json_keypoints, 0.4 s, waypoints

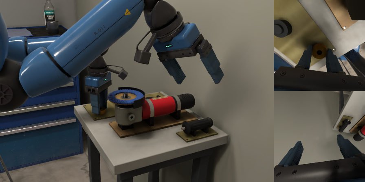R 553 -288 247, 57 -9 -82, -27 92 -28, 94. L 452 106 23, 0 0 -100, -76 -65 0, 39. Base. Camera 157 -781 449, 41 83 -36, 90 -44 2
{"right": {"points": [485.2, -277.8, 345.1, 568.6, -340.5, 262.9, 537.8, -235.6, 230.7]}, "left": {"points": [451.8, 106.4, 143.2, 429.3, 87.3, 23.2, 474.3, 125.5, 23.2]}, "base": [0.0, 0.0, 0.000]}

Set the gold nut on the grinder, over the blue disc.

{"right": {"points": [485.1, -277.8, 345.2, 568.5, -340.5, 262.9, 537.8, -235.6, 230.7]}, "left": {"points": [447.8, 63.1, 260.9, 464.5, 45.1, 143.0, 479.5, 58.2, 144.8]}, "base": [-0.2, 0.0, 0.000]}
